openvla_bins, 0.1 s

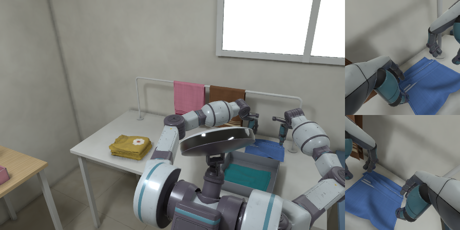R 682 155 1657, -5 89 45, 38 -40 83, 45, tips 22 25 154, 30 90 155, 6 90 155. L 522 122 1742, 10 93 37, -60 35 -72, 44, tips 21 -26 154, 30 -90 155, 6 -90 155. Base. Camera 1816, -4 -90 -44

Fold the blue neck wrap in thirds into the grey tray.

125 131 124 128 128 128 97 128 128 128 128 128 128 128 128 128 126 131 123 128 128 128 96 128 128 128 128 128 128 128 128 128 128 128 128
